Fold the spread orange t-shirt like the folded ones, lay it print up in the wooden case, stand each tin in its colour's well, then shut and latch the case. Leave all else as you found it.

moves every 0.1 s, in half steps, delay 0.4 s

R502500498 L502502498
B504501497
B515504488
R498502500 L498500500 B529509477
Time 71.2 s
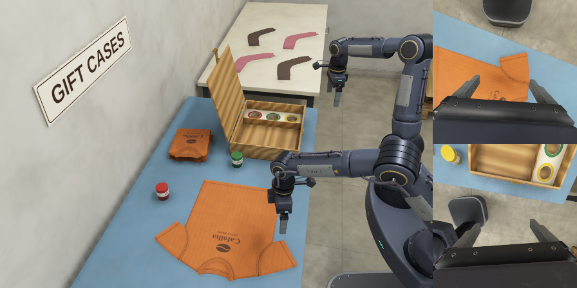C538 R617716601500600500499500600110e660634540 L545743459500600500501500400110e604651420

B542512467
B551514460
B555515456
B556515455
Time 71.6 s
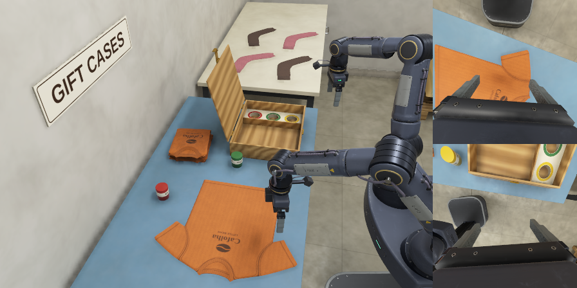C538 R617715602500600500501500600110e659634540 L541743461500600500498500400110e601651420

B553514458
B545512464
B533510473
B519506484
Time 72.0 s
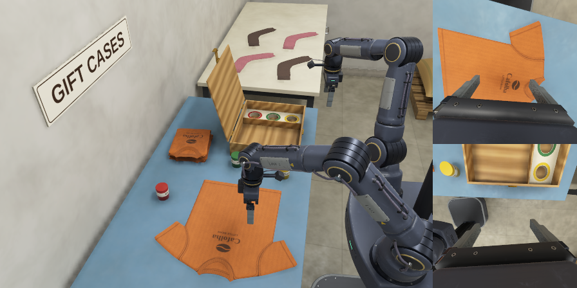C538 R610716602500600500515500599110e643634535 L516743473500600500485500401110e568651425

hold
hold
hold
hold
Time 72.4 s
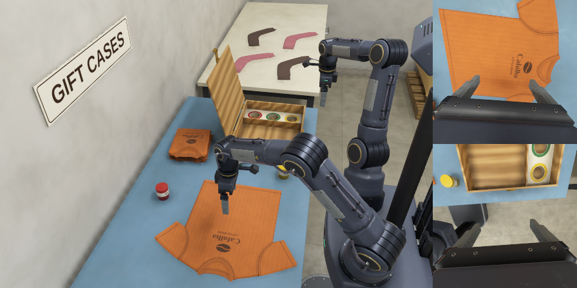C538 R607716602500600500523500597110e635634533 L503743482500600500477500403110e552651429

hold
hold
L502502498
hold
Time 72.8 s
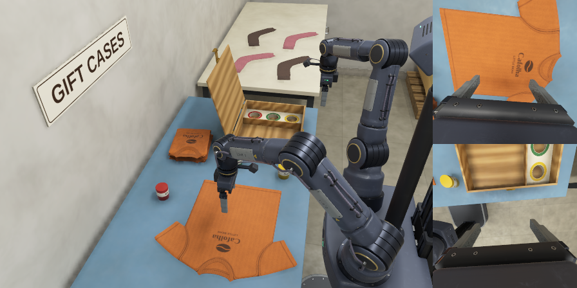C538 R607716603500600500524500597110e634634533 L503743482500600500476500403110e550651430

hold
R488502490500496500500 L498502494500504500500
R472502480500492500496 L494502488500510500496
R457502467500486500500 L488502482500514500500
R447504461500482500493 L484502480500518500493
R435506455500478500500 L480504476500522500500
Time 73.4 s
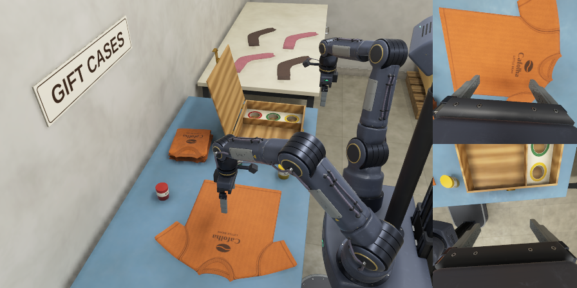C538 R607716602500600500523500597110e634634533 L503743482500600500476500403110e549651429

R429508451500476500492 L480506474500524500496
R427512449500476502500 L480506474500526500500
R427514449500476502496 L480508474500526500497
R431516451500476500500 L480510474500526500500
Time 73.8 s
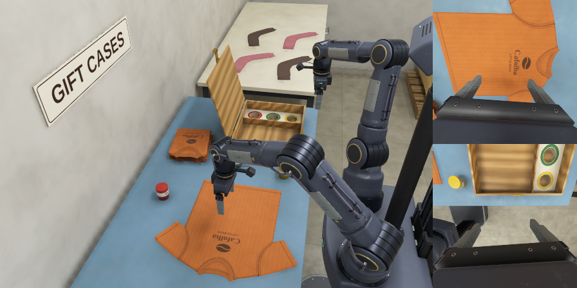C538 R598716597500600500514500599108e635634532 L500743479500600500467500406103e548651427

R433518455500476500497 L482510476500524500496
R431520455500476500500 L482510476500524500500
R433522457500476500497 L482512476500524502497
R435522457498476502500 L482514476500526502500
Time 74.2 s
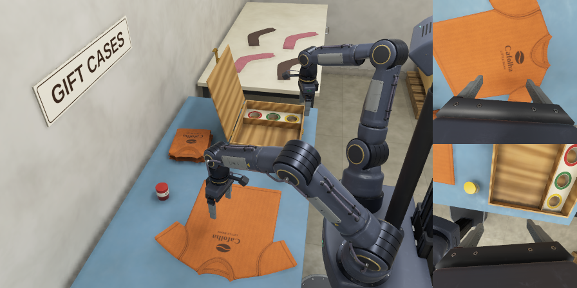C538 R582718586500600500496500600096e634634533 L496744474500600500449500414096e546653424

R435524459498476502496 L484514476500526500497
R437526459500476500500 L484514478500524500500
R437528459500476500497 L482516478500524500496
R437528461500476502500 L482516478500526500500
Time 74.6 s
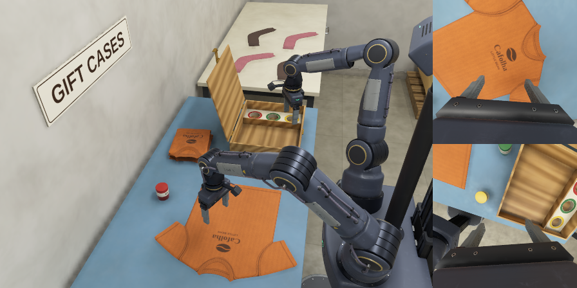C538 R567722576501600500478500598090e630636539 L491746468500600500434500425089e543654420

R439528463500478502497 L484516480500526500497
R441530463500476500500 L486518480500524500500
R441532465500476500496 L484518478502524500497
R441532467500476502500 L484516480502524500500
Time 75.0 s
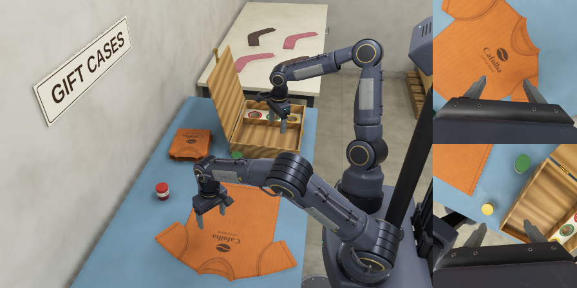C538 R551729566501600500458501591083e619640548 L487750463500600500419500441082e539657416

R441532465500476502497e444532523 L484518480500526500496
R443534465500476500500 L486520480500526500500
R444534469500476500497 L486520480500524500497
R444536469500474502500 L486518482500524502500
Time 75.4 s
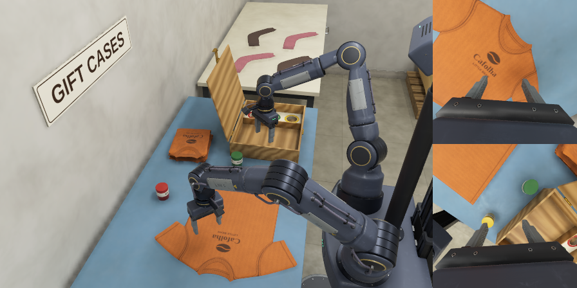C538 R539734560501600500445501583076e610644552 L484753459500600500411500455076e537660414

R444538471500474502497 L486520482500524502497
R446544473500474502500 L488522482500524500500
R448548473500474500496 L488526482500524500497
R448556473500472500500 L488528484500526500500
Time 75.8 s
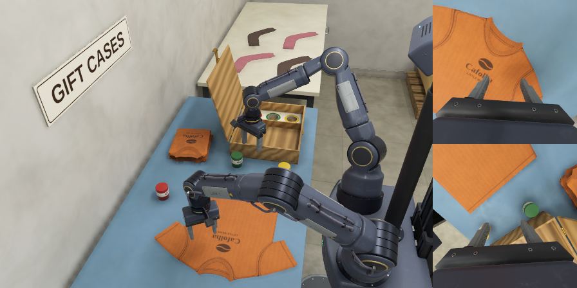C538 R526741553501600500430501571070e597651556 L480757455500600500404501473069e535663412

R450558475500474502497 L486530484500526500497
R450564477500474502500 L488534484500526500500
R452564477502474502500 L488534484500524502497
R456562479502474500500 L490534486500522500500
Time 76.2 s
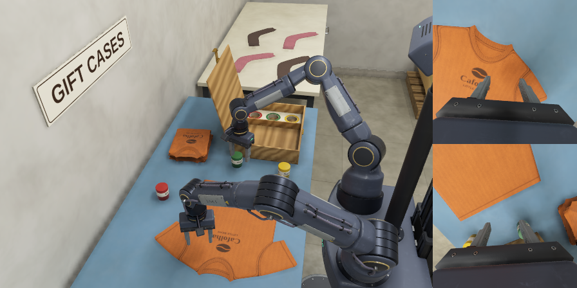C538 R512752546501600500416501554063e580662557 L476763451500600500400500494063e531668409

R462556483500478500496 L490530488500520500500
R470546488500482502500 L492524492500516500500
R480532492500488502500 L496516494500512502500
R490514496 L500510496
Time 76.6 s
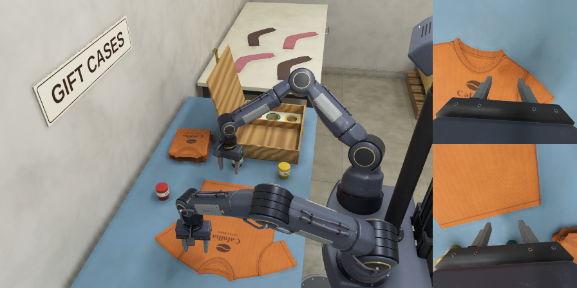C538 R503764541500600500408500538060e571671556 L474769448500600500401500511057e529672407

R498504498
L502500500500500500500
hold
hold
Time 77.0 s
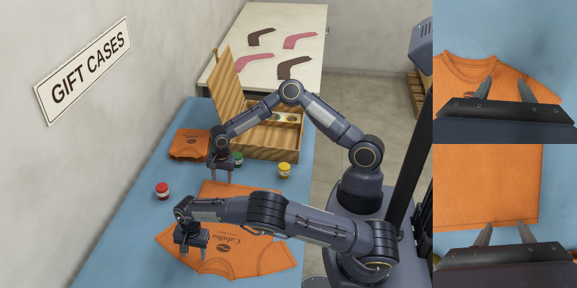C538 R495775538501600500403501525056e563681553 L472774446500600500403500524057e527676406

R502500500500498500500
hold
L504502498
hold
hold
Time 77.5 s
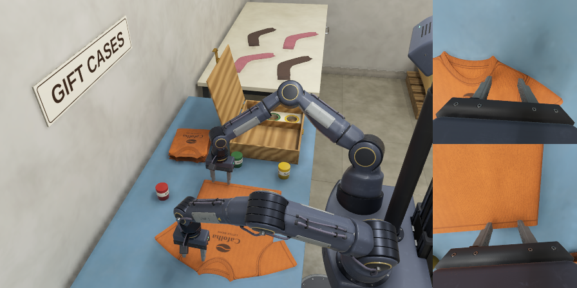C538 R495775538500600500403500525056e563680553 L472774446500600500403500524057e527676406

hold
R500506500 L500506500
R500512500 L498512500
R498516502 L498514500
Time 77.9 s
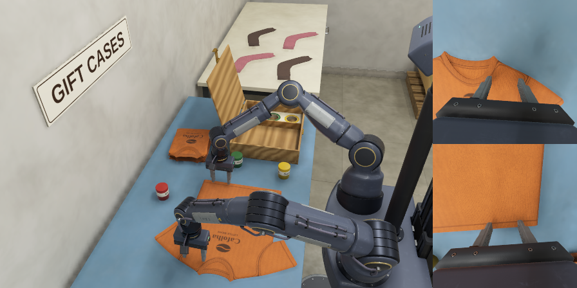C538 R495774538500600500403500524056e563680553 L472775446500600500403500524057e527675406

R498514502500502502500 L498514500
R500512502 L498512500
R500512500 L498512500
R500510500 L500508500
L502504500
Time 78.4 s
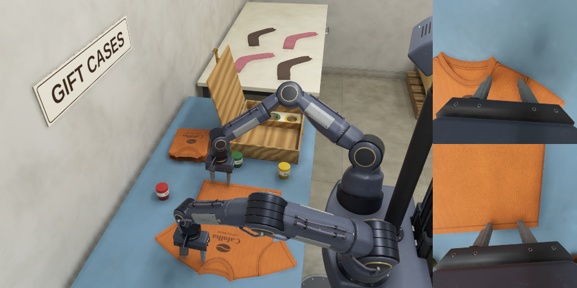C538 R495777539500600500403500524056e562682553 L472776446500600500403500524057e526677407

L502500500500500500497
L502500500500500500496
L502500500500500500509
hold
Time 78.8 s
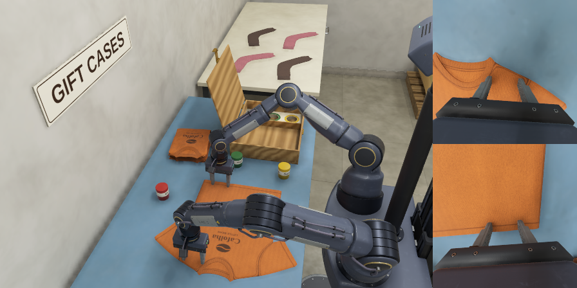C538 R494779539500600500403500525056e562683554 L471779446500600500403500524057e525678407

hold
hold
hold
hold
hold
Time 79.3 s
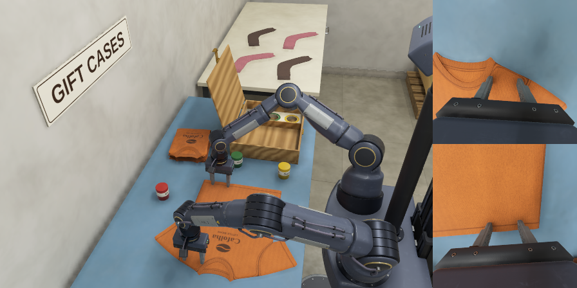C538 R494779539500600500403500525056e562683554 L471779446500600500403500524056e525678407

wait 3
R502504500 L502502500
L502506500
R502506500 L502508500
L500508500
R502506500
R502508500 L502508500
hold
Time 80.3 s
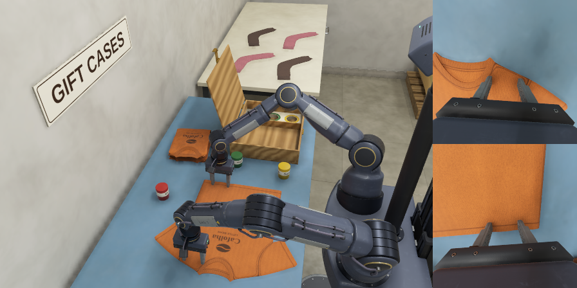C538 R494779539500600500403500525056e562683554 L471779446500600500403500524056e525679407

hold
R502508500500500500493 L502508500500500500492
R502506500 L502506500
R502506500500500500493
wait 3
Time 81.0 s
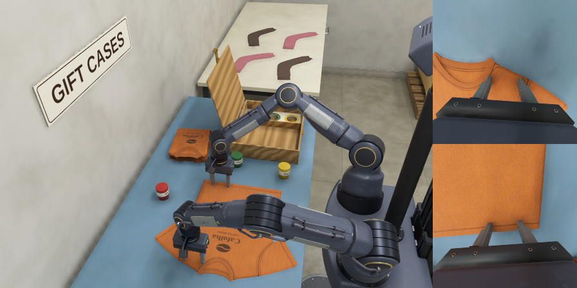C538 R494779539500600500403500525056e562683553 L471779446500600500403500524056e525679408

hold
hold
R502508500500500500494 L502506498500500500494
hold
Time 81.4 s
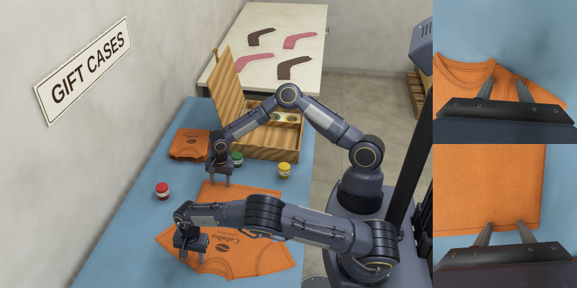C538 R494779539500600500403500525054e562683553 L471779446500600500403500524048e525679408

R502506500500500500494
hold
L502508498
hold
L502506498
hold
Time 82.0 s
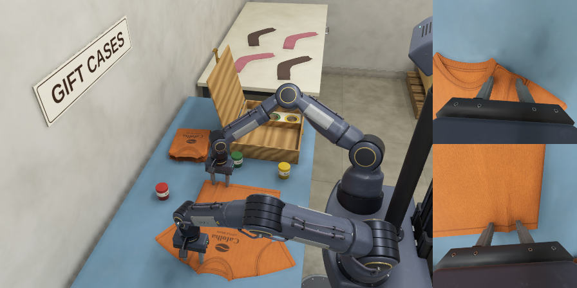C538 R494779539500600500403500525043e562683553 L471779446500600500403500524048e525679407

R504508500500500500493 L502506500500500500494
hold
hold
R502506500500500500504 L502508498
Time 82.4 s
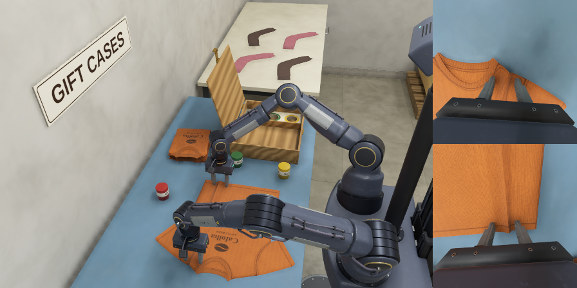C538 R494779539500600500403500525043e562683553 L471779446500600500403500524042e525679407

hold
hold
R502508498500500500494 L504506498500500500494
hold
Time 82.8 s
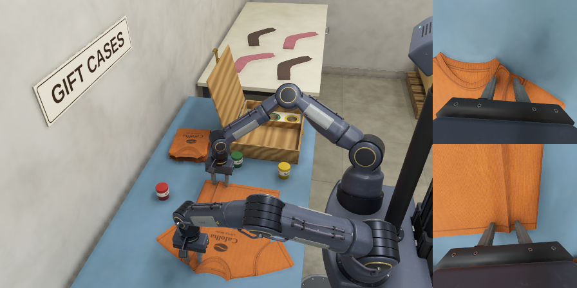C538 R494779539500600500403500525037e562683553 L471779446500600500403500524036e525679407

hold
R504506500
L502508500
hold
R502508500500500500494 L502506498500500500493
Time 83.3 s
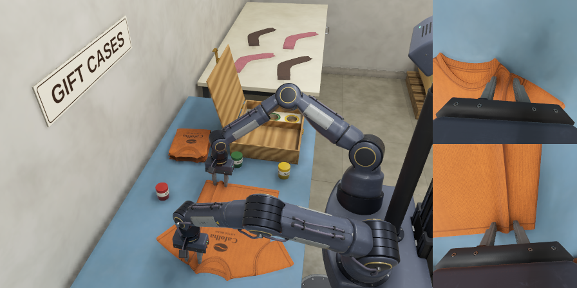C538 R494779539500600500403500525037e562683553 L471779446500600500403500524034e525679407

hold
hold
hold
R502506500500500500494 L502508500500500500495
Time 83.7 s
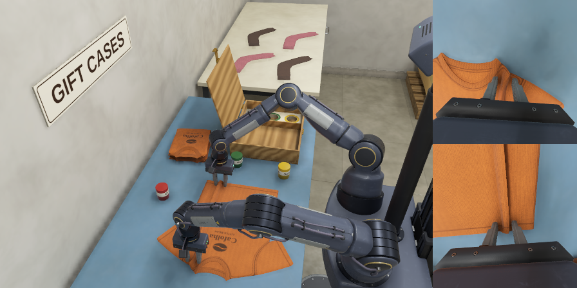C538 R494779539499600500403499525030e562683554 L471779446500600500403500524031e525679407

hold
R502508500
L502506498
R504508500500500500493 L502506498500500500493
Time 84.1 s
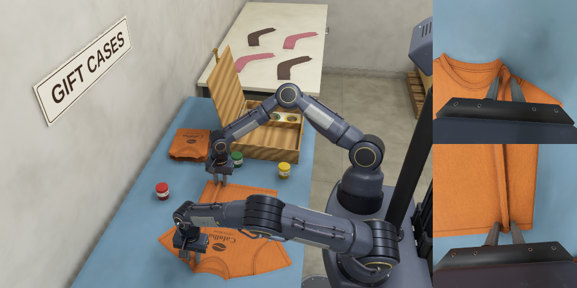C538 R494779539499600500403499525019e562683553 L471779446500600500403500524019e525679407

hold
hold
hold
R502506500500500498495 L502508500500500502495
hold
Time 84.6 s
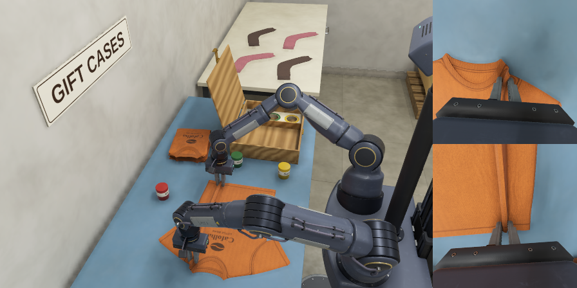C538 R494779539499600500403499525013e562683554 L471779446501600500403500524012e525679407

R502508500
L504506498
hold
L502506500500500500495
L502508500
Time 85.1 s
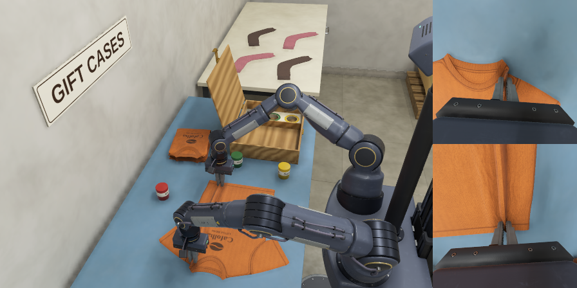C538 R494779539500600500403500525006e561683553 L471779446500600500403500524006e525679407

hold
L502506498
hold
hold
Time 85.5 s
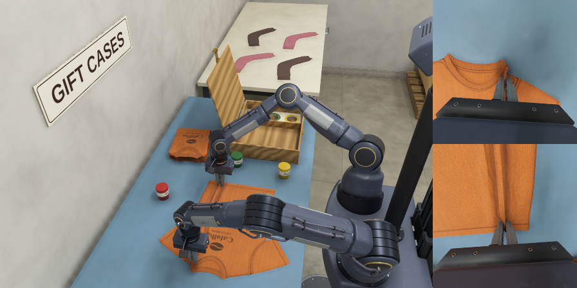C538 R494779539500600500403500525006e561683553 L471779446500600500403500524004e525679407

R504506500
hold
R502508500
L502508498
hold
hold
L502506498
hold
hold
R502506500 L502508500
hold
L502506498
hold
R502508500
hold
hold
L502508498
hold
R502506500
hold
R502508500 L502506498
hold
hold
hold
hold
R502506500 L502508498
hold
hold
R502508500 L502506498
hold
hold
hold
R502506500 L502508498
hold
hold
R502508500 L502506498
hold
hold
hold
L502508498
R502506500
hold
L502506498
R502508500
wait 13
R502508500500500500497
hold
hold
hold
hold
R504508500
hold
R504508500500500500497
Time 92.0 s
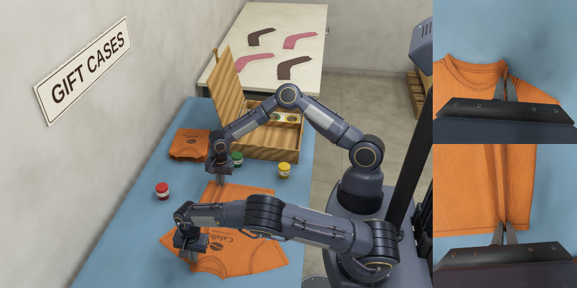C538 R494779539500600500403500525004e561683553 L471779446500600500403500524004e525679407

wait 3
R502500500500500500500 L502498498
R502490500500500502500 L502490498
R502476500 L500476500500500502500
R500464502502500504500 L500464500500500504500
R498456502502500506500 L498456500500500506500
